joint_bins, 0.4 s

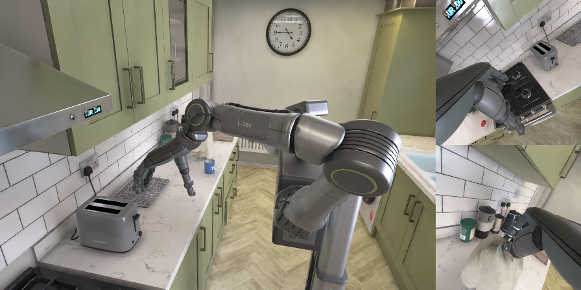R joints 48 69 41 -142 49 -151, 723 -934 1219, 45 -14 -88, 49 -78 37, 0, tips 17 45 149, 25 64 150, 2 61 151, -14 58 145, -33 60 129. L joints 23 141 118 128 -56 29, 442 404 1445, 0 0 -100, -100 0 0, 114, tips 18 13 147, 25 -124 148, 5 -124 149, -15 -125 145, -33 -123 122. Torso joints 795. Camera 172 999 1828, 20 -91 -37, -97 -22 2

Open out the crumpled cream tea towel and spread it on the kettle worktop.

128 128 128 128 128 128 0 128 128 128 128 128 128 128 128 128 128 128 128 128 128 128 128 128 128 128 128 128 255 128 128 128 128 128 128 128 128 128 128 128 128 128 128 128 128
